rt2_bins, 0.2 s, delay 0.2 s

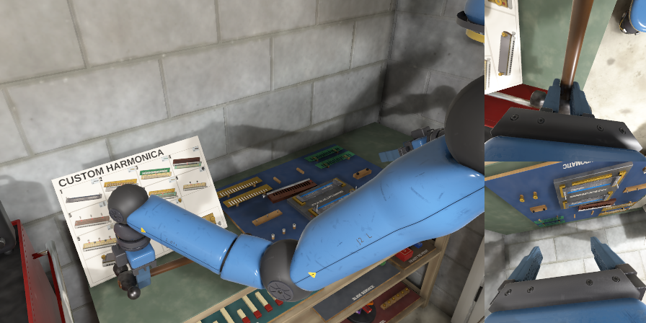R 485 -225 236, 83 0 -56, 0 100 0, 94. L 555 527 133, 14 4 -99, -99 -2 -14, 23. Base. Camera -59 606 757, 74 -43 -51, -53 -85 -5

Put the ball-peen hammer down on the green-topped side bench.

0 128 128 128 128 128 128 0 128 128 128 127 128 128 255 146 128 128
